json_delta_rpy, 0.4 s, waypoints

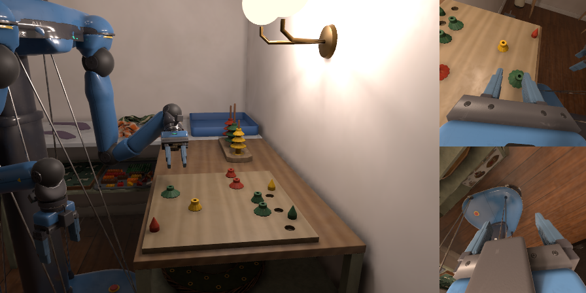R 202 -227 763, 0 0 -100, -8 -100 0, 94. L 426 96 916, 32 -69 -65, -91 -42 0, 42. Base. Camera 794 -829 1276, -22 93 -29, 97 23 1

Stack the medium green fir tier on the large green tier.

{"right": {"position": {"x": 0.0, "y": 0.1, "z": 0.0}}, "left": {"position": {"x": -9.9, "y": -42.2, "z": -24.9}, "rotation": {"roll": -0.3, "pitch": -0.3, "yaw": -7.2}}, "base": {"forward": 0.0, "left": -0.2, "turn_left": 0.0}}
